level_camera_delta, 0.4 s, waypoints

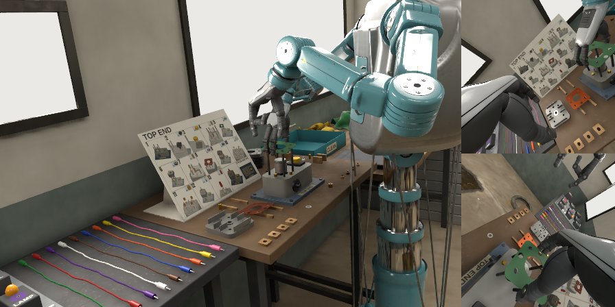R 122 328 1241, -3 99 14, -59 10 -80, 86, tips 15 -4 125, 21 97 125, 4 98 125. L 70 224 993, 0 100 0, 79 0 -62, 40, tips 15 -9 125, 15 -84 125, 6 -43 74. Base. Camera 498, -3 26 96, 99 10 0

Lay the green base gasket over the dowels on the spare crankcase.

R501495502487504498485t500507501i500496501m500498500 L500500500500500500499t500500500i500500500m500500499 B500500500
